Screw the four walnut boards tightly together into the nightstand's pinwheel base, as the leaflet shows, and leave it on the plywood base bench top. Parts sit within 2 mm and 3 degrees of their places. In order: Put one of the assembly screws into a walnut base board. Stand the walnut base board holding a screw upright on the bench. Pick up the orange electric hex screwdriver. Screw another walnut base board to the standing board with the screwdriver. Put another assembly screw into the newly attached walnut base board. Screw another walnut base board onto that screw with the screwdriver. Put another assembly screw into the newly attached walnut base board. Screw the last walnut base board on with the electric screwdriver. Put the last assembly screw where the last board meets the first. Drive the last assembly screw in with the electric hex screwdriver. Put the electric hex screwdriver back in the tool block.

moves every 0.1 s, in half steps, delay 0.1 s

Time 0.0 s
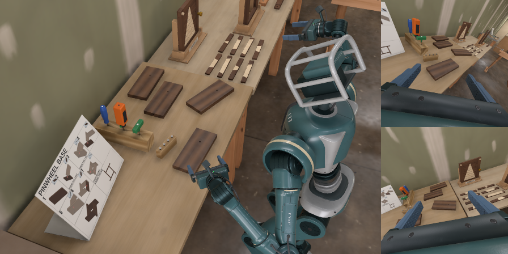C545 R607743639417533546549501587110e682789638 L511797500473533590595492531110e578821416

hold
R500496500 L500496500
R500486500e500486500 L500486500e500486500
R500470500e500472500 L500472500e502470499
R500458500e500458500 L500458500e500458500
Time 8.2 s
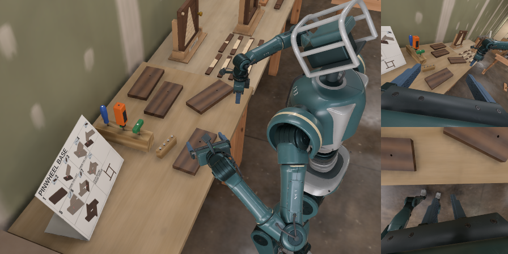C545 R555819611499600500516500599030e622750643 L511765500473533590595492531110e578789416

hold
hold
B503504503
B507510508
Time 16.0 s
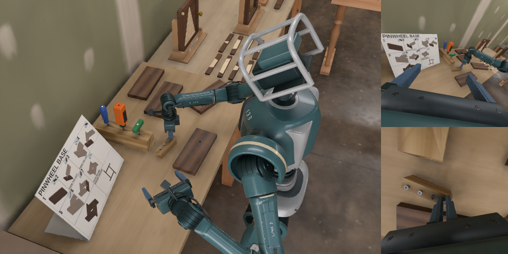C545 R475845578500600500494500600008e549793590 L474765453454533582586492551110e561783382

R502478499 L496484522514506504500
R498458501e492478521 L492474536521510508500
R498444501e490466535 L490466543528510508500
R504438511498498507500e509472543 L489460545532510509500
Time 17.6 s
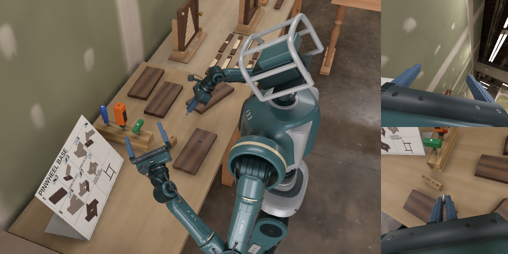C545 R499815592438576481479508597008e607783615 L457738489462453580590461520110e529804407

R554484491493492532500e604450497 L451532572511492469500
R554486485491492532500e596466478 L458546574502492468500
R555488483491492532500e596488457 L464562572494492468500e404408448
R562488478491494532500e595494443 L470576566484492469500e408406466
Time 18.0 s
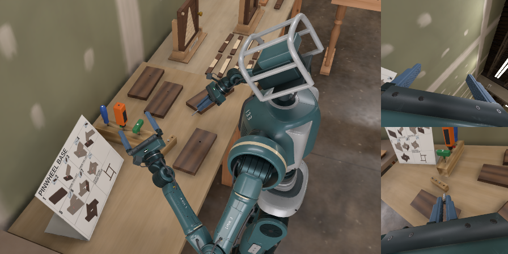C545 R510811590423558473472507596008e628776611 L448747505448460575578442523110e514793402

R567490473491494532500e594494431 L476586562476492470500e420424492
R572492469490494535500e591512404 L482592556472492471500e433442508
R573492466490494535500e584540367 L490594549469492474500
R578492461492494536500e569552338 L497594543468494479500
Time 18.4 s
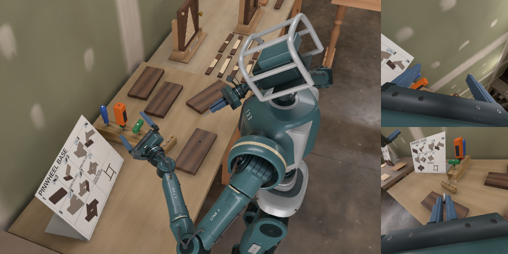C545 R525809584412536468468506594008e647778591 L443765517437485576563433539110e499781403

R579492452492492536500e549544329 L501590535467496481500
R577496446492492536500 L505588528465498482500
R576498442492492534500 L507588521464498484500
R569498445493492530500 L511588513464498486500
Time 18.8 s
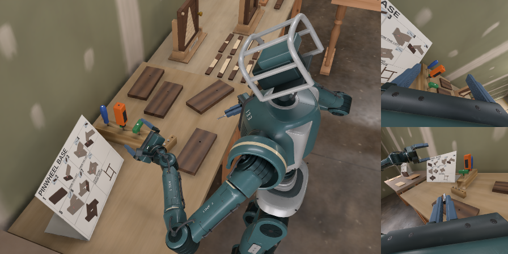C545 R540808576408514464464502593008e655784564 L444781523435509575554436555110e494778407

R557500455493492523500 L510584505465498488500
R536500468495494516500 L510580499465498488500
R515502483 L513580494463498489500
L513576488463498491500
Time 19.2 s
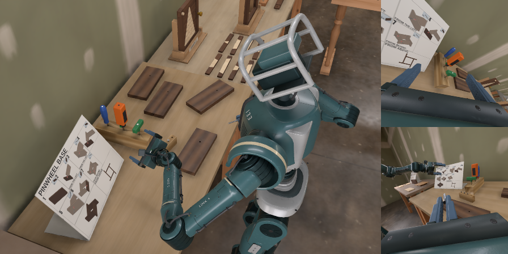C545 R550808568408499461461500592008e656783546 L445799523435533568548448571110e489775411

L513574481463500491500
R499500498 L511570476463500491500
L511568469464500492500
L512564465462500493500
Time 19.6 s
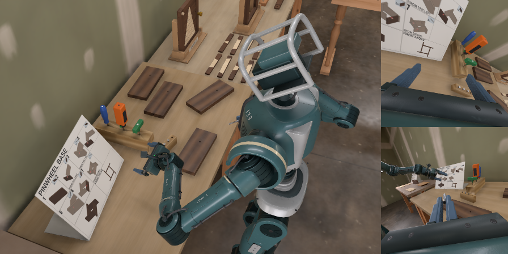C545 R550808568408499460460500592008e656783546 L448814519437554556544465583110e487773414

L511562461462500493500
L510556457465500494500
L509552455465500494500
L508542458469500495500
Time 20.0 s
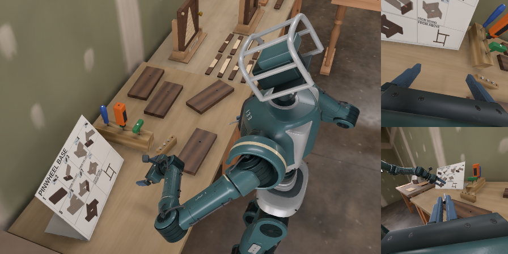C545 R550808568408499460460500592008e656783546 L450829509440571537543489590110e485772416

L506532467476500497500
L503522476482498497500
L501510489
hold
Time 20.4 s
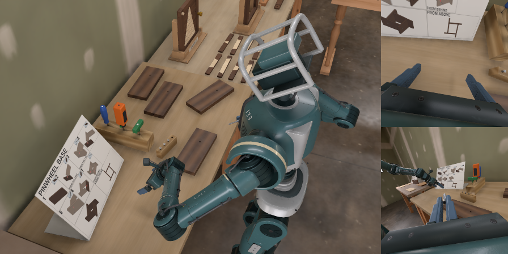C545 R550808568408499460460500592008e656783546 L451833504442577527542500591110e484771417

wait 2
B499498500
B498494500
B496489500
B495485500
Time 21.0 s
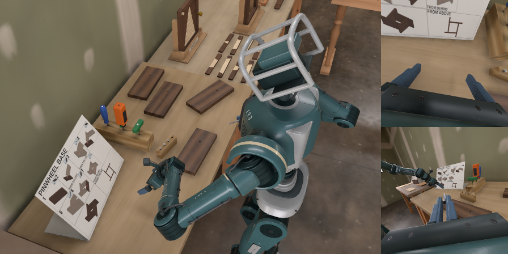C545 R551808569408499460460500592008e658783547 L452834505442577527542500591110e486771419

B494482500
B493478500
B491475499
B490471499
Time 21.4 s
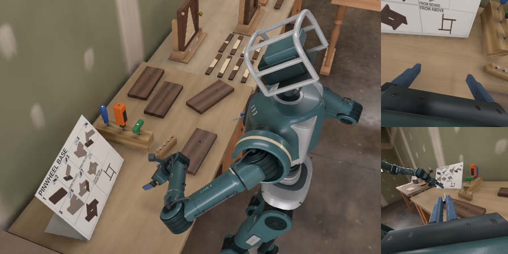C545 R557808575408499460460500592008e664783554 L458834512442577527542500591110e492771426

B489468500
B488466500
B487465500
B487463499
